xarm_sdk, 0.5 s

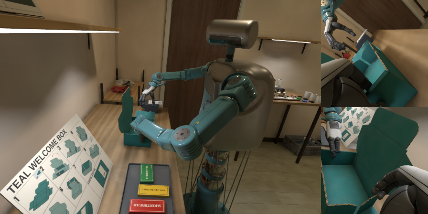R 460 -225 140, -15 29 -94, 74 67 9, 64, tips 15 7 124, 21 86 125, 4 86 125. L 455 68 51, 14 -21 -97, 0 98 -21, 0, tips 15 -37 123, 16 -56 124, 7 -45 63. Base. Camera 325 945 611, 4 -93 -38, -99 -7 7
right.set_servo_cartesian([460.3, -225.1, 140.3, 174.9, -18.4, 133.7])
right.set_gripper_position(565)
right.move_thumb(14.7, 7.3, 124.5)
right.move_index(20.7, 85.8, 125.3)
right.move_middle(4.3, 86.3, 125.2)
left.set_servo_cartesian([455.3, 68.3, 51.2, -167.9, 8.0, -178.2])
left.set_gripper_position(0)
left.move_thumb(15.3, -36.6, 123.0)
left.move_index(16.3, -56.2, 124.4)
left.move_middle(6.7, -45.4, 62.6)
base.move(0.0, 0.0, 0.0)

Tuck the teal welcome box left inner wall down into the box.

right.set_servo_cartesian([448.2, -258.9, 142.6, 173.5, -3.0, 148.8])
right.set_gripper_position(570)
right.move_thumb(14.3, 6.8, 124.5)
right.move_index(20.6, 86.0, 125.3)
left.set_servo_cartesian([455.3, 68.3, 50.5, -167.9, 8.0, -178.3])
left.move_thumb(16.4, -47.2, 119.6)
left.move_index(17.9, -44.8, 120.1)
left.move_middle(6.6, -45.0, 62.6)
